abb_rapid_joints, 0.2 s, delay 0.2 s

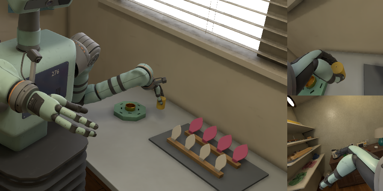R joints -2 107 37 136 70 -59 155, 441 -253 534, 67 64 -38, 73 -66 17, 81, tips 13 -10 103, 18 89 104, 3 90 105. L joints -21 16 49 128 35 -108 120, 169 621 126, 41 20 -89, 45 -89 1, 32, tips 13 -17 104, 18 -61 105, 3 -61 105. Torso joints 284. Base. Camera 852 -786 937, -43 78 -46, 85 52 9
T_ROB_R: MoveAbsJ [-2.4,107.4,37.2,136.2,69.8,-58.8,155.5], vmax, fine, tool0;
T_ROB_R: g_MoveTo 80.6;
T_ROB_R: Set_thumb [12.6,-10.3,103.3];
T_ROB_R: Set_index [17.8,89.0,104.3];
T_ROB_R: Set_middle [3.4,89.6,105.3];
T_ROB_L: MoveAbsJ [-20.8,16.4,48.9,128.0,35.1,-107.9,119.7], vmax, fine, tool0;
T_ROB_L: g_MoveTo 32.1;
T_ROB_L: Set_thumb [12.5,-16.5,104.3];
T_ROB_L: Set_index [17.9,-60.8,105.3];
T_ROB_L: Set_middle [3.4,-61.5,104.9];
Set_torso [283.8];
Set_base [0.0,0.0,0.0];

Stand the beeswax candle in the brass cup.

T_ROB_R: MoveAbsJ [-2.4,107.4,37.2,136.2,69.7,-58.8,155.5], vmax, fine, tool0;
T_ROB_L: MoveAbsJ [-29.3,11.8,54.9,131.1,37.6,-112.6,130.1], vmax, fine, tool0;
T_ROB_L: g_MoveTo 17.1;
T_ROB_L: Set_thumb [13.9,-30.0,101.5];
T_ROB_L: Set_index [17.4,-52.5,103.9];
T_ROB_L: Set_middle [3.6,-57.9,104.1];
